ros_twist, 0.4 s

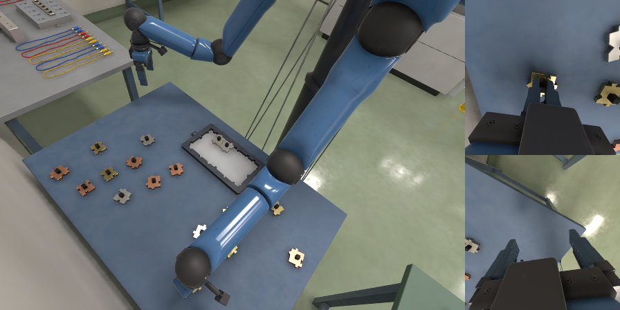R 512 -370 127, -1 0 -100, -44 -90 0, 94. L 571 432 27, 0 0 -100, -94 -35 0, 13. Base. Camera 594 519 791, -32 -48 -81, -91 40 12

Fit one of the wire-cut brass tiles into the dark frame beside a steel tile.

right_twist: {linear: {x: 0.000, y: 0.000, z: 0.000}, angular: {x: 0.00, y: 0.00, z: 0.00}}
right_gripper: {position: 0.094}
left_twist: {linear: {x: -0.048, y: -0.054, z: 0.138}, angular: {x: 0.00, y: 0.00, z: 0.21}}
left_gripper: {position: 0.000}
cmd_vel: {linear: {x: 0.000, y: 0.000}, angular: {z: 0.000}}
